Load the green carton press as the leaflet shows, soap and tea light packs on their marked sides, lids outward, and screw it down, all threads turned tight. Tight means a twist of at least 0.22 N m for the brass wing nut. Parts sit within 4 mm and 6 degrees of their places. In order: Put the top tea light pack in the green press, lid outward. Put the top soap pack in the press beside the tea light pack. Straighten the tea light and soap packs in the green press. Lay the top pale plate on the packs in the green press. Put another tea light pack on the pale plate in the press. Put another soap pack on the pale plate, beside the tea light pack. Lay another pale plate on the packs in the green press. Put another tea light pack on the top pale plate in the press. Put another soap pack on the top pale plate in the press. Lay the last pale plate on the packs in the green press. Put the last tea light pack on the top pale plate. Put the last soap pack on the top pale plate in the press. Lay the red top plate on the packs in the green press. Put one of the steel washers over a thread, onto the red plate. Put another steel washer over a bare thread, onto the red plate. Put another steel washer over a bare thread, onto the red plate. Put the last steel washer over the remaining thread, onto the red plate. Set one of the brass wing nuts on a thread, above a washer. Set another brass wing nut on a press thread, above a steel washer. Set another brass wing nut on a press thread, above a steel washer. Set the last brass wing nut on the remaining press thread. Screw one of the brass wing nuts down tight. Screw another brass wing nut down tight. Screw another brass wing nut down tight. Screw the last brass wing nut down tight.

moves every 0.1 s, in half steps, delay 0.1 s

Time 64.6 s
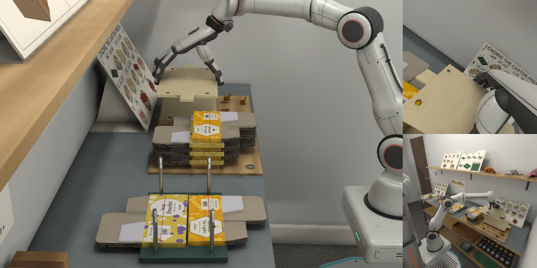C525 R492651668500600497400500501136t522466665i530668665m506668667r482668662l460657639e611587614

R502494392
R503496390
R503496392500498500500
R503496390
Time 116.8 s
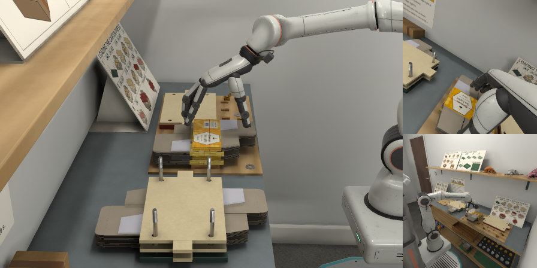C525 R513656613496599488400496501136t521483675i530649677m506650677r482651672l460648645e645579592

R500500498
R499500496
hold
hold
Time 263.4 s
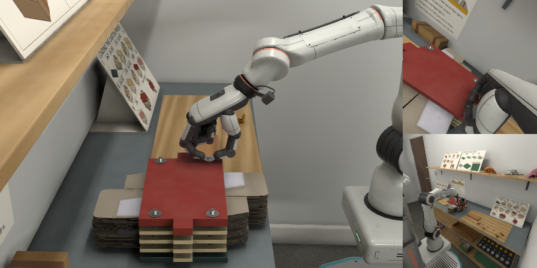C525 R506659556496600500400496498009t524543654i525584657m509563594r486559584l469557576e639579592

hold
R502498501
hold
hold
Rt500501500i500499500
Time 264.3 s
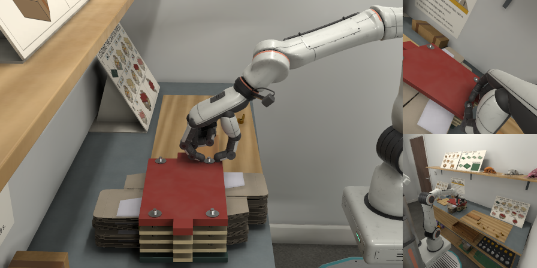C525 R506659556496600500400496498011t524542654i525585657m509563594r486559584l469557576e639579592

Rt500493500i499511499m500499508r500498506l501499506
Rt500496500i499508499m500500508r500498507
Rt500499500m500500506r500498505l501499505
Rt500501500m500500504r500500503l500500502
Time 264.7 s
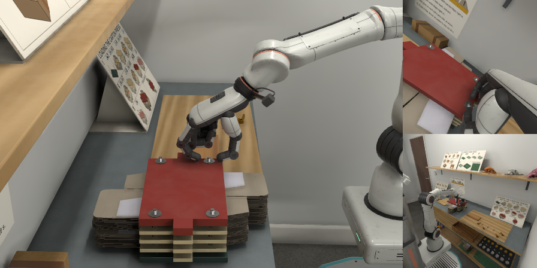C525 R506659556496600500400496498022t524536654i524596656m509562602r486557591l470556582e639579592

R500496502r500500502l500500502
R500482502
R502468501
R502464500
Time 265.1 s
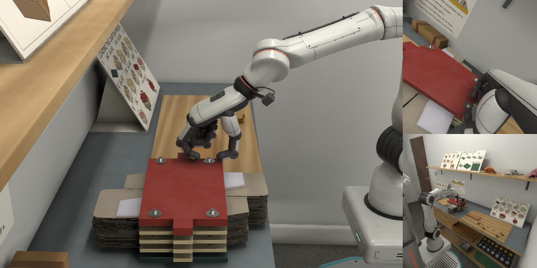C525 R506657556496600500400496498021t524537654i524597656m509562605r486557593l469556584e640579592

R500470500
R500480502
hold
hold
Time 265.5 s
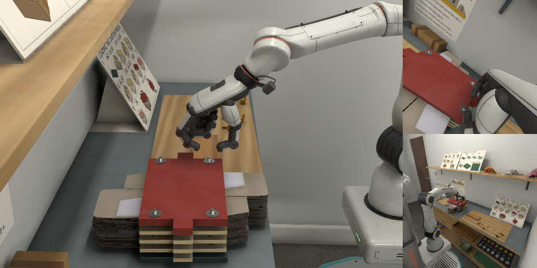C525 R506652556496600500400496498021t524537654i524597656m509562605r486557593l469556584e640579593

hold
Rt500499502i499502503
Rt501492510i498512513
Rt500476521i497531521
Rt499460519i498542515
Rt499460509i500534505
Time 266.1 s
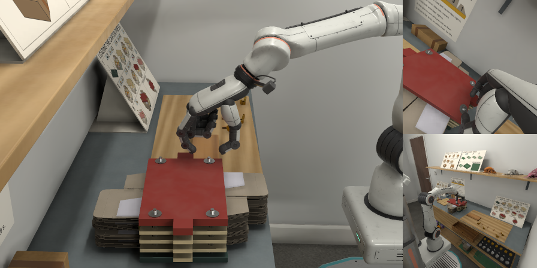C525 R506652556496600500400496498040t524526667i521613672m509562605r486557593l469556584e640579593

Rt498474500i501514500
Ri501506499
Rt498496499
hold
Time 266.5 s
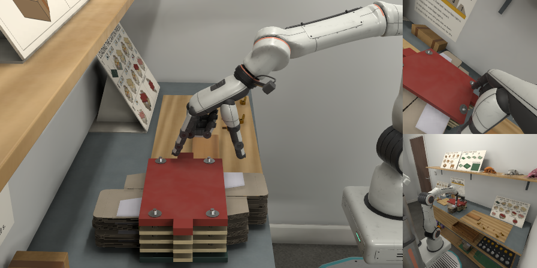C525 R506652556496600500400496498097t522486676i522647677m509562605r486557593l469556584e640579593

R501484504t500507501i500493501
R501458506500498500500t500513502i500489502
R507448529500490502500t500514501i500490501
R515464568500480502500i500490500
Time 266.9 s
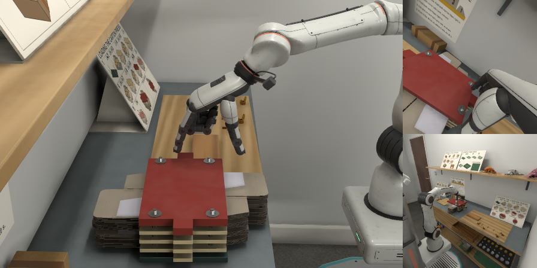C525 R506646557496600500400496496086t522493677i522638678m509562605r486557593l469556584e642579593

R518482595498472500500i500489500
R517494599498470500500i500489500
R517498599500472500500t500502498i500488500
R519500598500472500500t500508500i500489500
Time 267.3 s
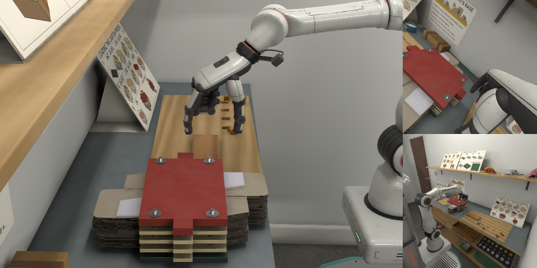C525 R509643577495600498403495476072t521500677i522624678m509562605r486557593l469556584e647579593

R519500600500470500500t500512500i500489500
R518500605502470500500t500512500i500488500
R517500609502468500500t500511500i500488500
R520502611501468498500t500511500i500488500
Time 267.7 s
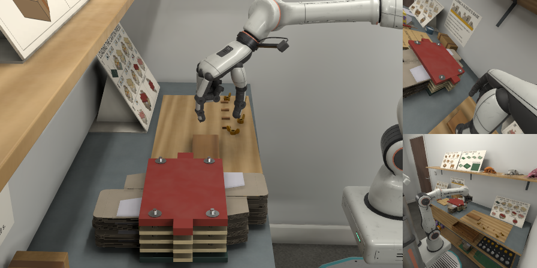C525 R513643596494600497410493457053t522512677i522611678m509562605r486557593l469556584e645579592

R519502609501468498500t500511500i500495500
R520504611501468498500t500510500i500496500
R519510609501470498500t500511500
R518524605501472496500t500501500i500496500
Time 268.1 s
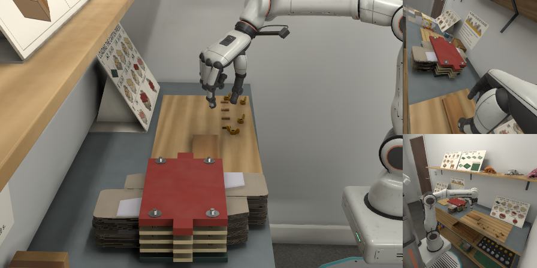C525 R517643624494600495425492434033t521527677i522601678m509562605r486557593l469556584e630580600

R517542599501476496500t500504499i500493499m500500498r500500498l501500498
R516564587501480496500t500504500i499500500m500500501r500500501l501500500
R515580577501486496500t500505499i500498499m499500500r500501500
R513588567501490498500t500502500i499503500m500500501r500500501
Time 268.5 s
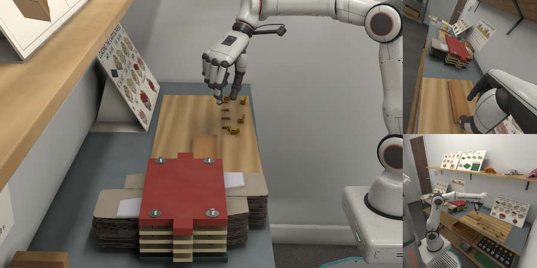C525 R521653644494600494438492422026t522533676i522597678m509562605r486557593l470556584e619584612

R511586561501492498500
R510570547501492498500
R508550533
R506524515504498499500
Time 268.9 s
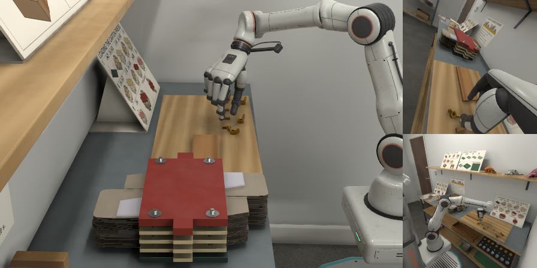C525 R523670656496600493442492419025t522533676i521599678m509562605r486557594l470556584e613588621

hold
hold
hold
R500498500500500500500
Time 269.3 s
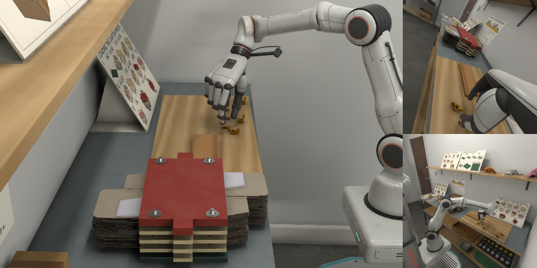C525 R524672657496600494443493418025t522534676i521599678m509562605r486557594l470556584e613588621

R500504498t500504500i500496500
R501516498500502500500
R501522496t500504500i500495500
R499522496t500503500i500496500
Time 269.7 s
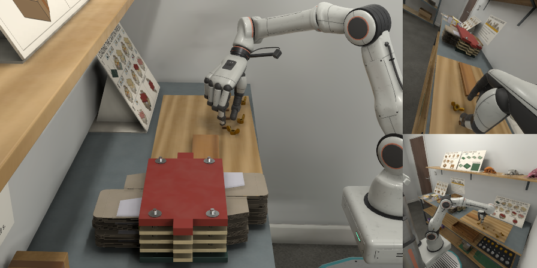C525 R523675657496600494442493419020t522537676i522596678m509562605r486557594l470556584e613588621

R500522498t500503500
R502520500t500501500
R502512500t500505499i501494499m500500498r500500497l500500498
Rt500499500i500499500m500500501r500500501l500500501
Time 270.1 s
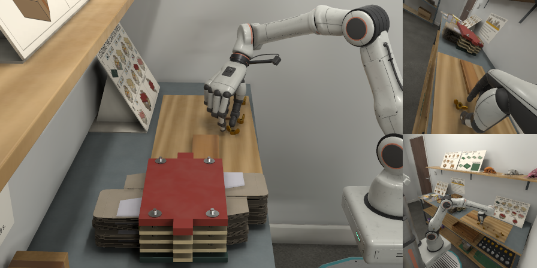C525 R523679657496600494442493419016t522540676i522593678m509562605r486557594l470556584e612588622

Rt500503500i500496499m499500500r500500499l500500499
Rt500507499i500494498m500500496r500501497l500501497
R501504498t500510498i501491497r500500496l501501496
Rt500502500i500498500m500500495r500500496l501501496
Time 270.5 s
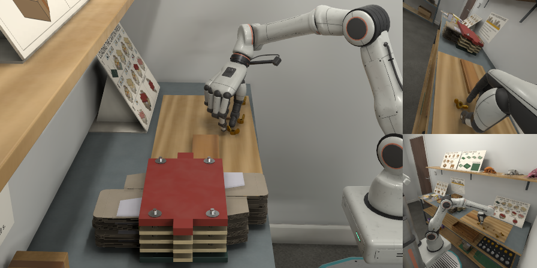C525 R523679657496600495442494419007t522545675i523586676m509562602r486557591l469556582e612589622

Rt500499500m500500496r500500496l501501497
Rt499495502i498507503m500500506r500500505l500499505
Rt499500501i499501501
Rt500502501i500498501
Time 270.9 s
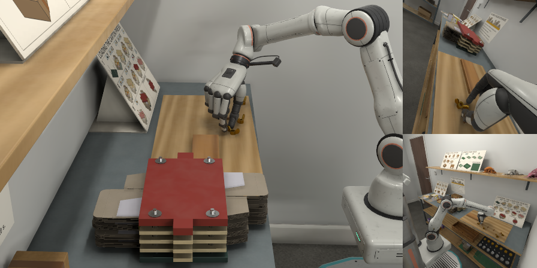C525 R523680657496600494442493419009t521544676i522588678m509561602r486557591l470556582e612589622

Rt500505500i501495500
Rt500504500i501495500
Rt500504500i501495500
Rt500504500i500495500
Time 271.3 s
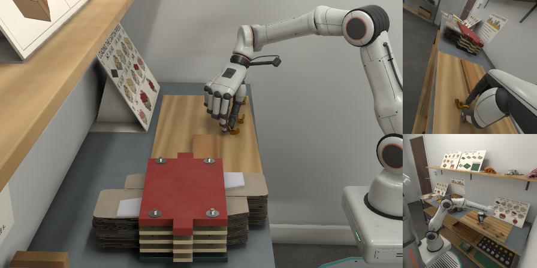C525 R523680657496600494442493419002t521549676i523583678m509562606r486557594l470556585e612589622

Rt500504500i500495500
Rt499504500i500495500
Rt500504500i501495500
Rt500504500
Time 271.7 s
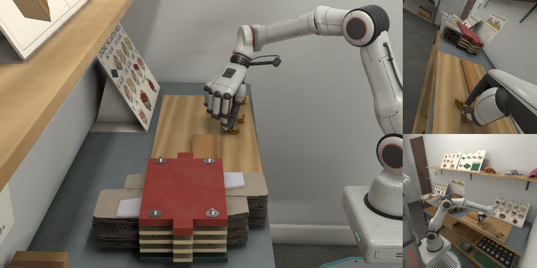C525 R523680657496600494442493419000t521554677i523577679m509562606r486557594l470556585e612589622

Rt501502499i501496498m500500499r500500499l500500499
Rt501505498i501493497m500500496r500500496l501500496
Rm500499495
Rt500507498i501493498m500500495r500500496l501501496
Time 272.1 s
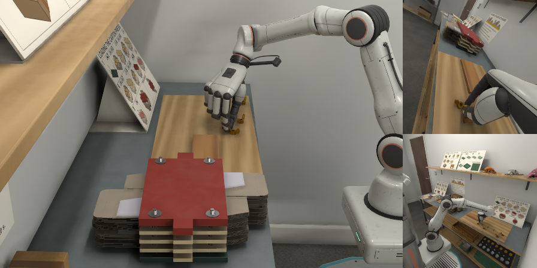C525 R523680657496600494442493419000t522554676i523575678m509562603r486557591l470556582e612589622

Rm500500495r500500496l501501496
Rm500500495r500500496
Rm500500496r500501496l500501497
Rm500500496r500501496l500501497
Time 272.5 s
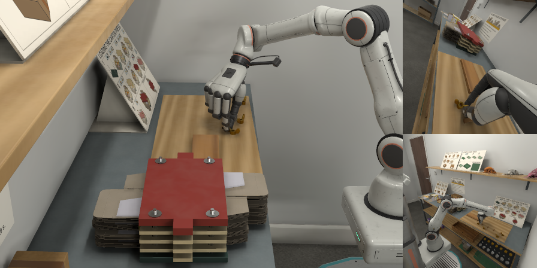C525 R523680657496600494442493419000t521555676i523575678m509561597r486557587l470557578e612589622

hold
Rt501506498m500501497r499501497l500501498
hold
Rm500502498r499502499
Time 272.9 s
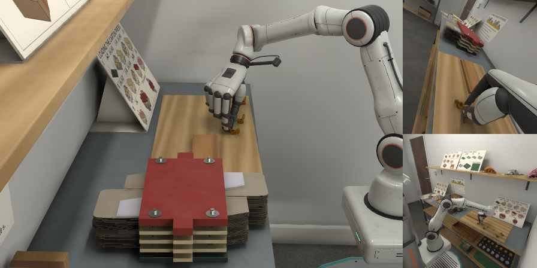C525 R523680657496600494442493419000t521555676i523575678m509562592r486558582l469559574e612589622

R501498498
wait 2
R501498498
hold
R501496498
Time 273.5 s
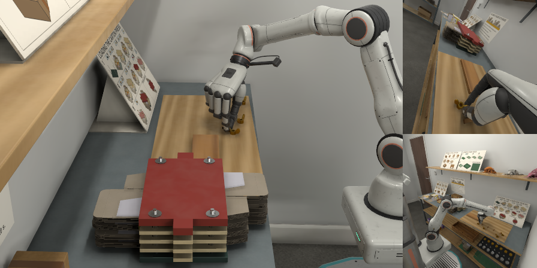C525 R523680657496600494442493419000t521554676i523575678m509564591r486560582l469559574e612588621

R500484500
R500466500
R502438500
R502414500
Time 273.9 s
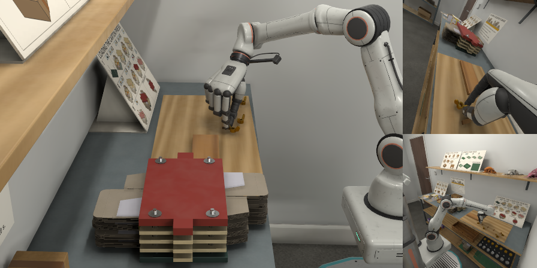C525 R523675657496600494442493419000t521554676i523575678m509564591r486560582l469559574e614588620

R501398498
R501396496
R495398481
R488412460500502500500
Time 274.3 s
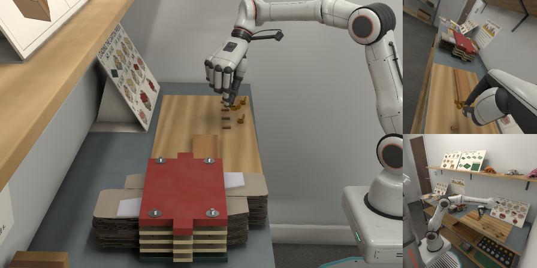C525 R523655656496600495442493419000t521554676i523575678m509564591r486560582l469559574e615586618

R478440431
R471472410500504498500
R467490401
R468494397499504502500
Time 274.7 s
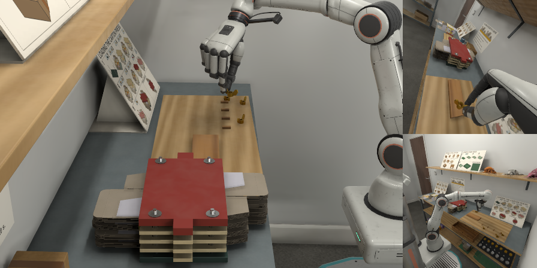C525 R517642640497600495440494420000t521554676i523575678m509564591r486560582l469559574e618583610

R469498401499506502500
R468498399499506502500
R467500401499504502500
R466498397499504502500
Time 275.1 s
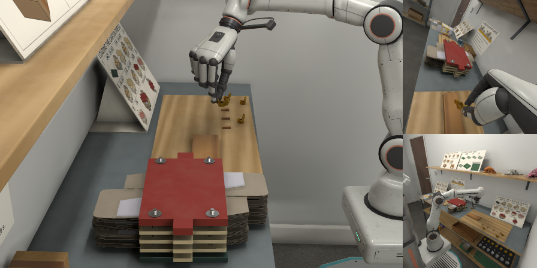C525 R510642618497600495437494422000t522554676i523575678m509564591r486560582l469559574e621582603

R466498397499504502500
R469498401499504502500
R468500399499506502500
R466498399
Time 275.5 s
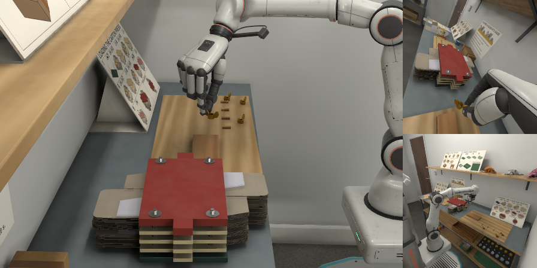C525 R502642596497600495435495424000t521554676i523575678m509564591r486560582l469559574e621581598

R467498401499504504500
R466498399497506505500
R467498401
R466498399499504502500
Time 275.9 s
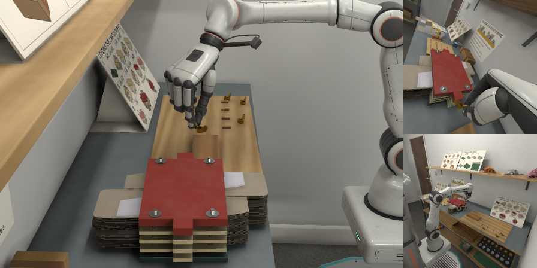C525 R494642573497600495432494427000t522554676i523575678m509564591r486560582l469559574e618582595

R466500399499506502500
R466500399
R467498401497504503500
R467498401499506502500
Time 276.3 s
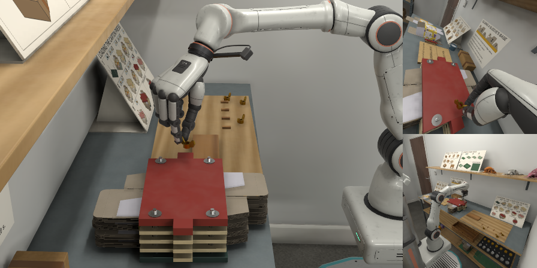C525 R487642551497600496430495429000t521554676i523575678m509564591r486560582l469559574e611584590

R466498399
R466498399499504504500
R467498401497506505500
R466498399
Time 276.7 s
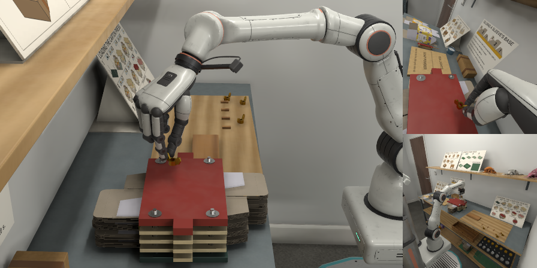C525 R479642529496600496427495431000t521554676i523575678m509564591r486560582l469559574e601589582

R466502406499504502500
R469508409499504502500
R476518430
R485524456499502502500
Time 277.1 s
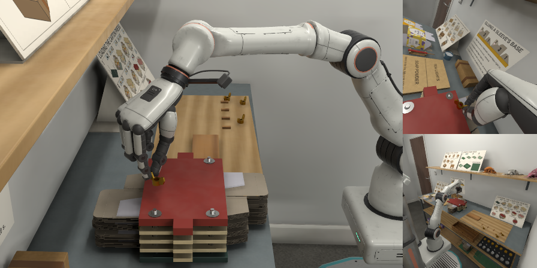C525 R473643510496600496426495433000t522554676i523575678m509564591r486560582l469559574e592596575

R491516482
hold
R501498504t502507498i501494498r500501499
hold
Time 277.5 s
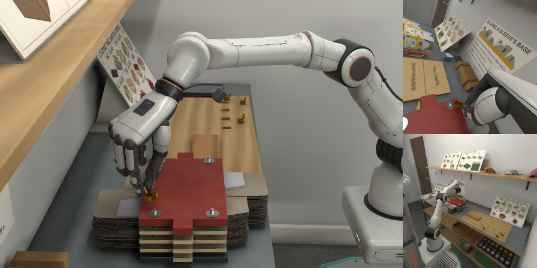C525 R470646504495600496425494434000t522554676i523575678m509564591r486560582l469559574e590598572

R502500501498500500500
R510506491496500501500
R518512481494500501500
R518512481
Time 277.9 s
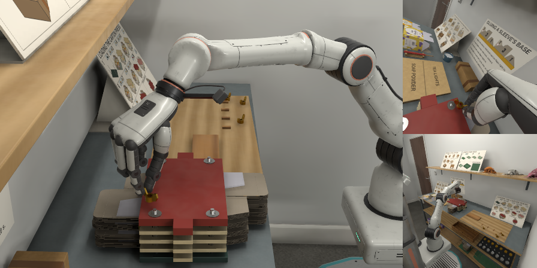C525 R472648502495600494425492434000t522554676i524575678m509564591r486560582l469559574e592597572

R510510491498500500500
R506508499498500500500
R502504501498502500500
R502500501
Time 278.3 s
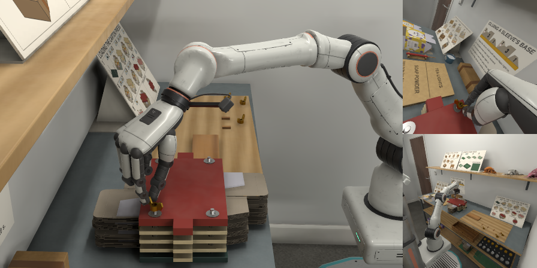C525 R473650500495600492425491435000t522554676i524575678m509564591r486560582l469559574e593596572

R502500501500502500500
R502498501500504500500
R502498501500504500500
R503498503500504500500
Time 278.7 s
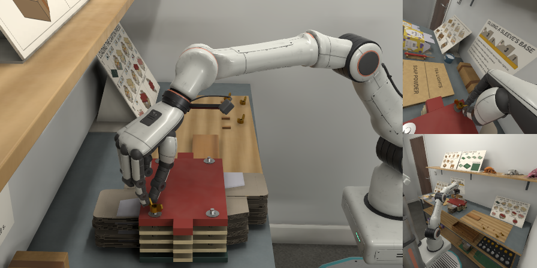C525 R473651500495600492424491436000t522554676i524575678m509564591r486560582l469559574e594596572

R503498503500504500500
R503498503500504500500
R502498501500504500500
R502498501500504500500
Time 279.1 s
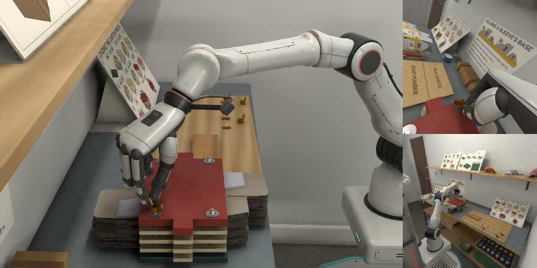C525 R473651500495600492421491439000t522555676i524575678m509564591r486560582l469559574e595595572

R502496501500504500500
R502498501500504500500
R503498503
R503498503500504500500
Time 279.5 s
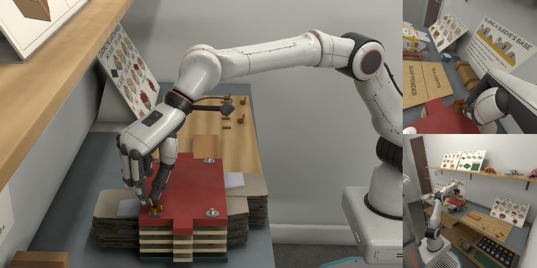C525 R474651500494600493420491441000t522555676i524575678m509564591r486560582l469559574e595595572

hold
R502498501500504502500
hold
R503498503500504500500
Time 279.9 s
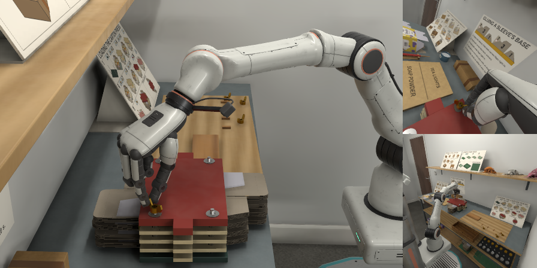C525 R474651500494600493418491443000t522555676i524576678m509564591r486560582l469559574e596594572

hold
R503500503500504500500
R503500503500504500500
R502500501500504500500
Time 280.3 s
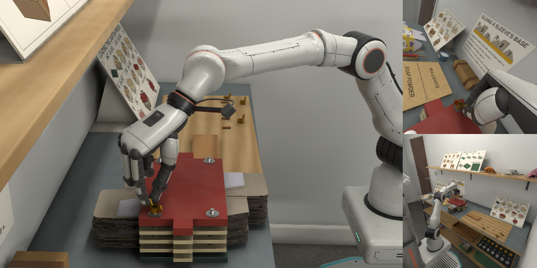C525 R474651500494600493416491446000t522555676i524576678m509564591r486560582l469559574e597594572

R502500501500504500500
R503500503500504500500
R503500503500504500500
R502500501500504500500
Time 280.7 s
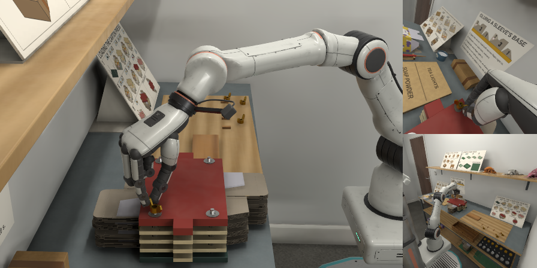C525 R474651500494600493415491448000t522555676i524576678m509564591r486560582l469559574e597594572

R502500501500504500500
R503502503500504500500
R503502503500504500500
hold
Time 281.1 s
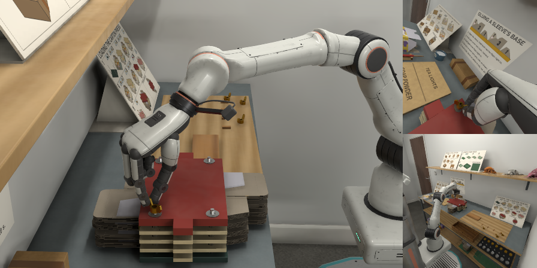C525 R474651500493600493414491451000t522555676i524576678m509564591r486560582l469559574e598593572

R502502501500504500500
R502502501500504500500
R503502503500504500500
R503502503500504500500
